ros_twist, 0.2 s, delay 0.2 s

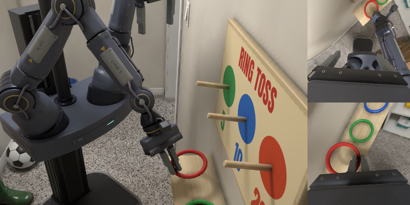R 545 -1 936, 56 1 -83, -22 -96 -16, 11. L 356 126 1291, 0 0 -100, 0 -100 0, 110. Camera 910 -487 1553, -57 62 -54, 74 68 0

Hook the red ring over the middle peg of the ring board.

right_twist: {linear: {x: -0.006, y: -0.088, z: 0.126}, angular: {x: 0.57, y: -0.29, z: -0.19}}
right_gripper: {position: 0.000}
left_twist: {linear: {x: 0.000, y: 0.000, z: 0.000}, angular: {x: 0.00, y: 0.00, z: 0.00}}
left_gripper: {position: 0.110}
